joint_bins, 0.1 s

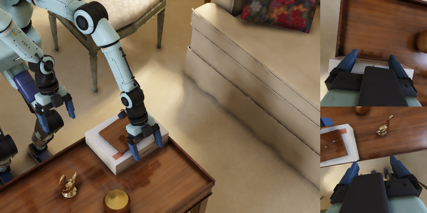R joints -42 45 -11 113 -78 28 102, 327 43 634, 35 -4 -94, 1 -100 5, 94. L joints 9 63 -8 67 -10 11 -8, 532 274 497, 43 -1 -90, -1 -100 0, 94. Torso joints 167. Camera 1396 -480 2062, -48 44 -76, 64 77 5

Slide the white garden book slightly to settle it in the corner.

128 128 128 128 128 128 128 255 125 118 127 136 128 130 129 255 128
